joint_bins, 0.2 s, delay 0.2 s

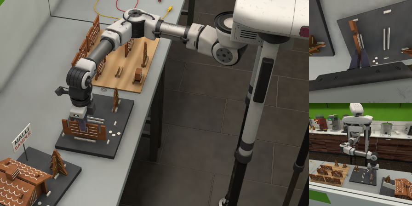R joints 13 90 -90 93 -89 90 -101, 694 300 78, -1 0 -100, 2 -100 0, 6. Torso joints 678. Base. Camera 194 1469 1383, 15 -71 -69, -97 -23 3

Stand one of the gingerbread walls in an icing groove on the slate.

128 127 126 128 127 127 128 14 128 128 128 128
